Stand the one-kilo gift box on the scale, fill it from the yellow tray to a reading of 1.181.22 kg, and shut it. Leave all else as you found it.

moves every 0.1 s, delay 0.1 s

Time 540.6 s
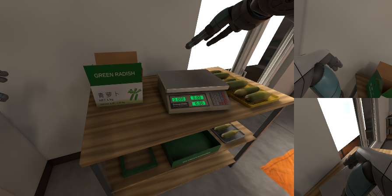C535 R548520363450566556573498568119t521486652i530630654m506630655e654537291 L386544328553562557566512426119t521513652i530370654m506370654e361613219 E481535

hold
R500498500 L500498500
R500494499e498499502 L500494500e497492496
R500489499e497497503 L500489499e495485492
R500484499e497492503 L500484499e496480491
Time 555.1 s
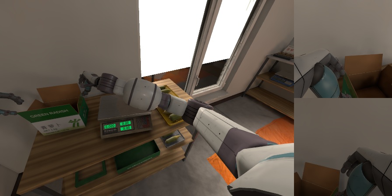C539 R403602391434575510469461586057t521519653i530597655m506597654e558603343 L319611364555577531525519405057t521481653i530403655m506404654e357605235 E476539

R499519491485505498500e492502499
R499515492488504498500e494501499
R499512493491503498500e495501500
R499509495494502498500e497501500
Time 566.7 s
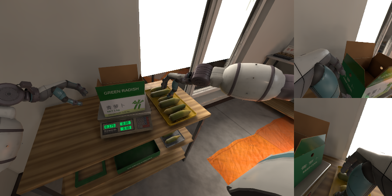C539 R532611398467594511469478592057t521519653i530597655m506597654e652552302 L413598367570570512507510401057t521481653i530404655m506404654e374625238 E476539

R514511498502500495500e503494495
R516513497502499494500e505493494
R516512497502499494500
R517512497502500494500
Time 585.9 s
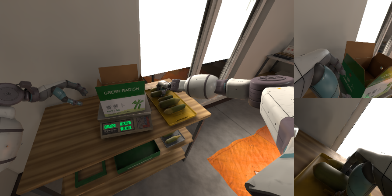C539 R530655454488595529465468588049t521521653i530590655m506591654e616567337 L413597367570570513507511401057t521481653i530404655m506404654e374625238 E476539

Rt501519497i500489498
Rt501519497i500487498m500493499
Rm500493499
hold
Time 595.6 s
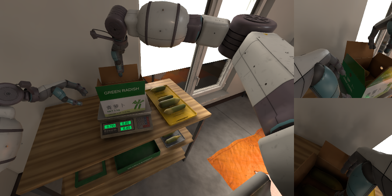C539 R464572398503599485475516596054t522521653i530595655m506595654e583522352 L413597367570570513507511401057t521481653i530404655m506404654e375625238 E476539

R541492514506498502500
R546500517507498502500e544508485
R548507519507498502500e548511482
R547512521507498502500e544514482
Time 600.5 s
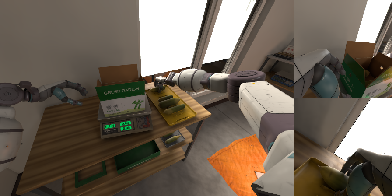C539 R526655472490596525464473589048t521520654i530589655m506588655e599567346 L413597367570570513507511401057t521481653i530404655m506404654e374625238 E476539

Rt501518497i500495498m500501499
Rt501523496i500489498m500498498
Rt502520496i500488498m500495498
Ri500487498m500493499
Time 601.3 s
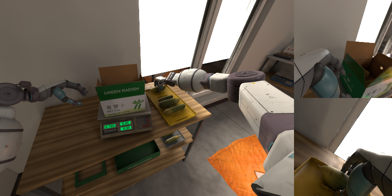C539 R526656471490596524464474590045t522525653i530590655m505590654e599567346 L413597367570570513507511401057t521481653i530404655m506404654e374625238 E476539

R500496500
R500491500
R500480500
R500470498
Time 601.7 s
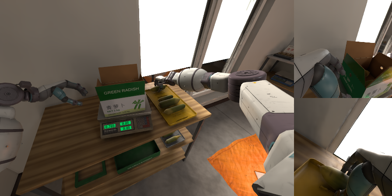C539 R526652471490596524464474590045t522524653i530590655m505590654e600565346 L413597366570570513507511401057t521481653i530404655m506404654e374625238 E476539

R499462494500500499500e512479498
R498460489499500499500e515477496
R496459481498500499500e520478493
R495460473497501499500e523481490
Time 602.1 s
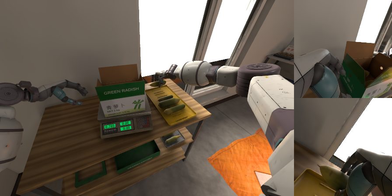C539 R525636467491597524464475590045t522524653i530590655m505590654e607557344 L413597367570570513507511401057t521481653i530404655m506404654e374625238 E476539

R494457469e524481489
R494455467497501500500e523480488
R494458464496500499500e521482488
R493457465497500499500e518482489
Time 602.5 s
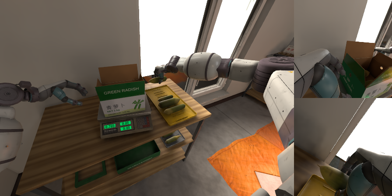C539 R523618453492598520465478591045t522524653i530590655m505590654e617549339 L413597366570570513507511401057t521481653i530404655m506404654e374625238 E476539

R493457465497500499500
R493458465496501499500
R493457465496501499500
R493457465496501499500
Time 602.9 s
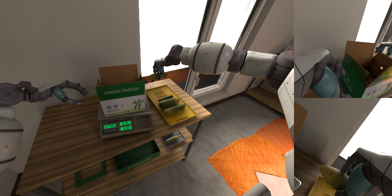C539 R520601439494598517466482592045t522524653i530590655m505590654e623543334 L413597367570570513507511401057t521481653i530404655m506404654e374625238 E476539

R491458465496500499500e507484494
R490460466496500499500e504483496
R485463468496501499500e499485500
R481469469495501498500e492487505
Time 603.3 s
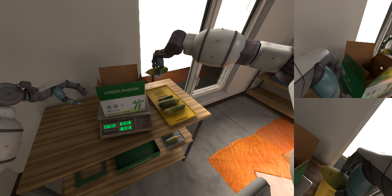C539 R516584424495599512467487593045t522524653i530590655m505590654e626537332 L413597367570570513507511401057t521481653i530404655m506404654e374625238 E476539

R475473471494501498500e486486509
R471476473493502498500e480486513
R465482474492502498500e473485517
R461487476492502497500e469486519
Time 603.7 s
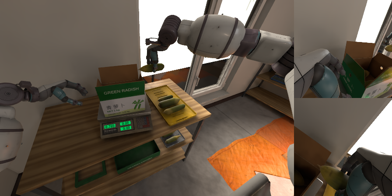C539 R504575412498600503469496595045t522524653i530590655m505590654e618532337 L413597367570570512507511401057t521481653i530404655m506404654e374625238 E476539

R456489478491502497500e462485521
R453494479490502497500e455487523
R450497480490502496500e452487522
R450499481491502496500e451487520
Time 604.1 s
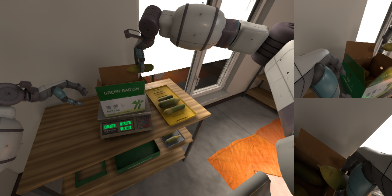C539 R485573403502599490472511595045t522524653i530590655m505590654e601526346 L413597367570570512507510401057t521481653i530404655m506404654e374625238 E476539

R454498483492502497500
R460499484492502497500
R468498487494502498500
R475498490496502499500
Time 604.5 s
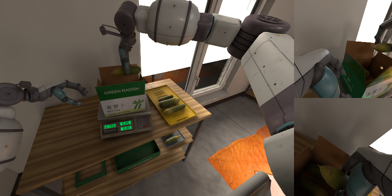C539 R468572395506597478476522594045t522524653i530590655m505590654e583523352 L413597366570570513507511401057t521481653i530404655m506404654e374625238 E476539

R483500493497501499500e481496504
R489500495e488496502
R495499498499500500500e494497501
R499499500
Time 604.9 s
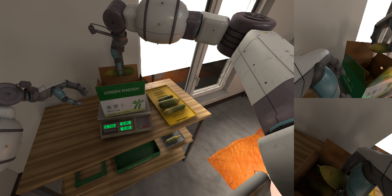C539 R462572393507597475477526594045t522524653i530590655m505590654e577521353 L413597366570570513507511401057t521481653i530404655m506404654e374625238 E476539

hold
hold
R500505500
R500512499
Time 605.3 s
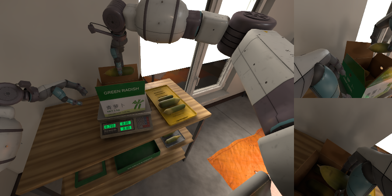C539 R462572393507597475477526594045t522524653i530590655m505590654e577522353 L413597366570570513507511401057t521481653i530404655m506404654e374625238 E476539

R500523500
R501532501
R501541500e503517502
R501543500e502517502
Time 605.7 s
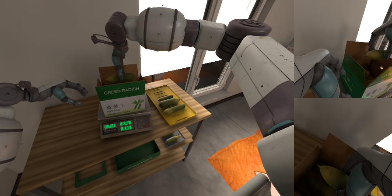C539 R463585393507597475477526594045t522524653i530590655m505590654e578528354 L413597366570570513507511401057t521481653i530404655m506404654e374625238 E476539

R500542500e502517501
R500541500e502517501
R500536499
R501533499
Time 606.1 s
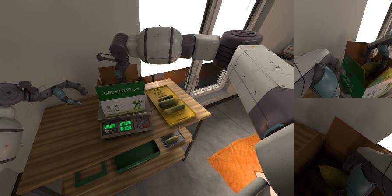C539 R463603393507597475477526594045t522524653i530590655m505590654e578535355 L413597367570570513507511401057t521481653i530404655m506404654e374625238 E476539

R500525500
R500519500500500501500
R500512500
R501507500
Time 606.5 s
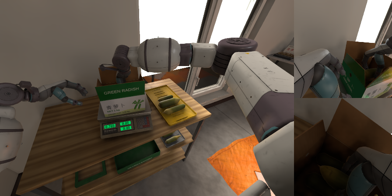C539 R463612393506597475477526594045t522524653i530590655m505590654e578540355 L413597367570570513507511401057t521481653i530404655m506404654e374625238 E476539

R500503500
hold
hold
hold
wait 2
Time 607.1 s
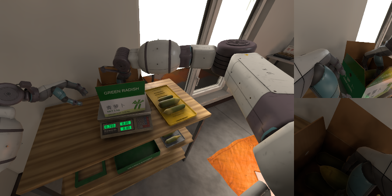C539 R463613393506597475477526594045t522524653i530590655m505590654e578541355 L413597367570570513507511401057t521481653i530404655m506404654e374625238 E476539

R500500499
R500502500
R500504500
R500505500
R500505500e499499500
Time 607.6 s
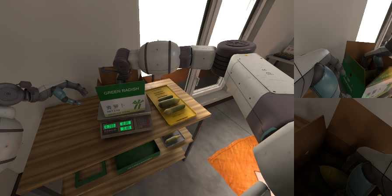C539 R463615393506597475477526594045t522524653i530590655m505590654e578542355 L413597367570570513507511401057t521481653i530404655m506404654e374625238 E476539

R500505500
R500504500
R500505500
R500505500
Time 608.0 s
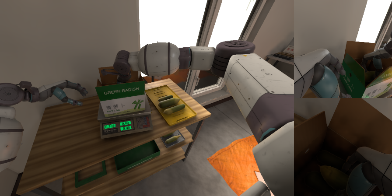C539 R463617393506597475477526594045t522524653i530590655m505590654e578542355 L413597367570570513507511401057t521481653i530404655m506404654e374625238 E476539

R500505500
R500499500
hold
hold
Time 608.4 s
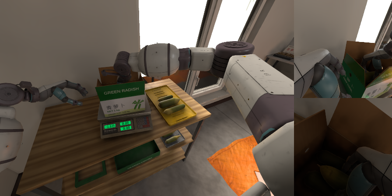C539 R463618393506597475477526594045t522525653i530590655m505590654e578542355 L413597367570570513507511401057t521481653i530404655m506404654e374625238 E476539

hold
hold
hold
R500500499t501515498i499488498m501494499
